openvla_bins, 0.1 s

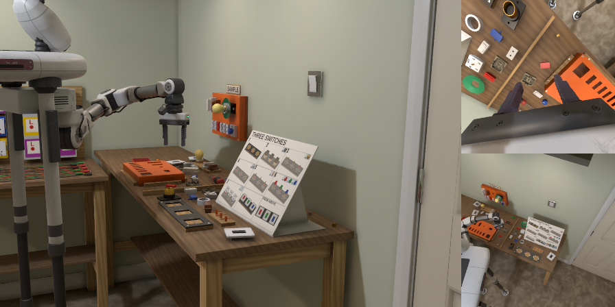R -225 -44 2017, -1 99 16, -97 -5 24, 63. Base. Camera 1348, 1 -99 -17

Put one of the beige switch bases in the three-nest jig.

128 130 147 128 116 126 146 128 128 128
